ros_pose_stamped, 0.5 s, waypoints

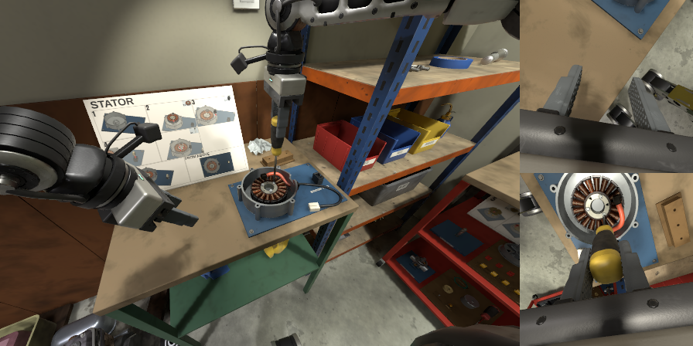R 484 -158 234, 3 1 -100, 100 0 3, 29. L 360 73 150, 26 -41 -88, -84 -54 0, 54. Base. Head -14 40. Camera 123 -21 420, 74 -19 -65, -25 -97 0
right_pose: {position: {x: 0.4838, y: -0.1580, z: 0.2340}, orientation: {x: 0.707, y: 0.707, z: 0.014, w: 0.009}}
right_gripper: {position: 0.0289}
left_pose: {position: {x: 0.3605, y: 0.0732, z: 0.1500}, orientation: {x: 0.850, y: -0.465, z: 0.218, w: 0.120}}
left_gripper: {position: 0.0538}
base: {forward: 0.0000, left: 0.0000, turn_left: 0.000}
head: {pan: -0.250, tilt: 0.702}

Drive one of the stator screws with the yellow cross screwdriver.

right_pose: {position: {x: 0.4858, y: -0.1585, z: 0.2380}, orientation: {x: 0.255, y: 0.967, z: 0.016, w: 0.001}}
right_gripper: {position: 0.0192}
left_pose: {position: {x: 0.3602, y: 0.0734, z: 0.1498}, orientation: {x: 0.850, y: -0.464, z: 0.219, w: 0.119}}
